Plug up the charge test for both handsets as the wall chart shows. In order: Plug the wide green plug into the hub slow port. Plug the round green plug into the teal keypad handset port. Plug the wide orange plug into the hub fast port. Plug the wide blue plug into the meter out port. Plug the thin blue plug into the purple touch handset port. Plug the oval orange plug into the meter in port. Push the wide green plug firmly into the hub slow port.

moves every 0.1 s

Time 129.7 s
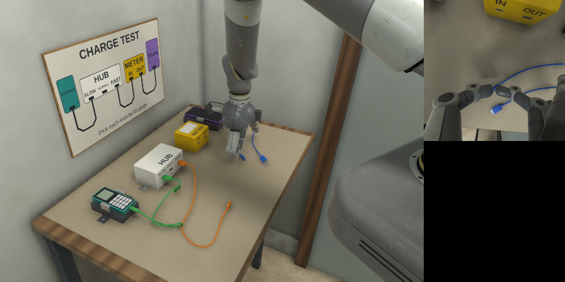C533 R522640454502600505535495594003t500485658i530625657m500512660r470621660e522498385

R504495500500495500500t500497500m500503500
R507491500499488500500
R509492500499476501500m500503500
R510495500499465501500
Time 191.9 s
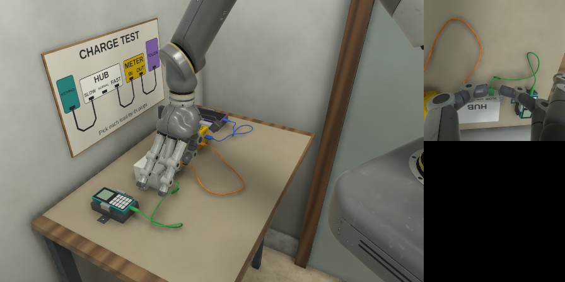C533 R484622413495600494451492413020t500477658i530621660m500520660r470621661e537479382

R527454485506500495500r500505496
R523460486504500496500r500503497
R518470490502500497500i500501499
R512481494r500502498
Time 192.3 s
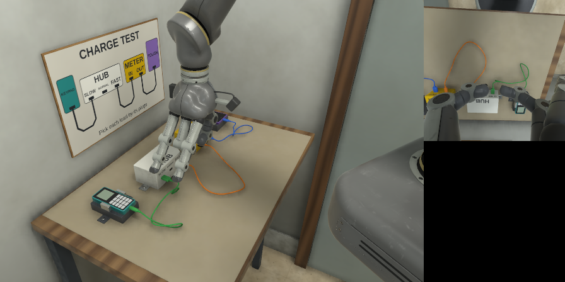C533 R493606407499600500451499413020t500477658i530624657m500520660r470622660e547465368

R507490497
R503496499r500504496
hold
hold
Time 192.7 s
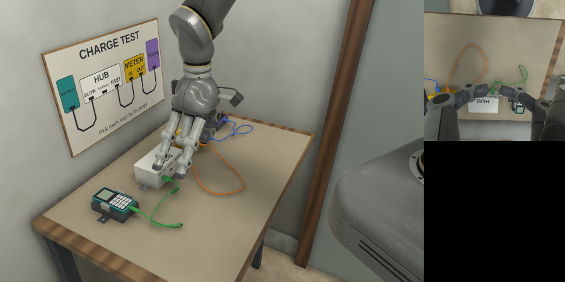C533 R495604407500600499451499413020t500477658i530625657m500520660r470622659e549463366

hold
Rr500503497
hold
Rr500503497
Rr500505496
Rr500503497
Rr500504497
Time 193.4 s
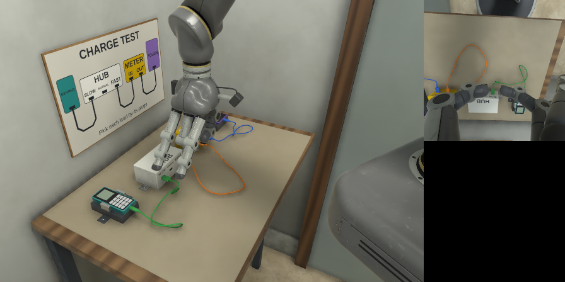C533 R495604407500600499451499413020t500477658i530625657m500520660r470624658e548463366

Rr500501499
hold
hold
hold
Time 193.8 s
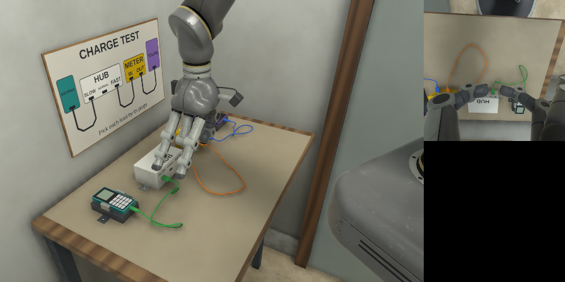C533 R494604407500600499451499413020t500477658i530625657m500520660r470623659e548463366

Rr500502498
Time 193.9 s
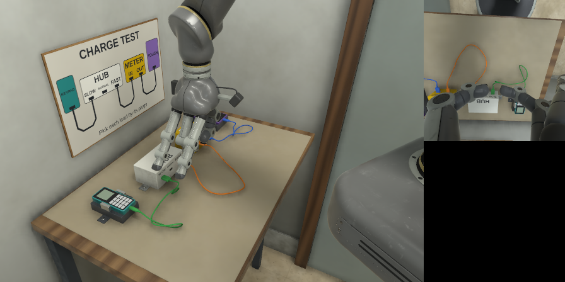C533 R494604407500600499451499413020t500477658i530625657m500520660r470623659e548463366

hold
Rr500503497
done
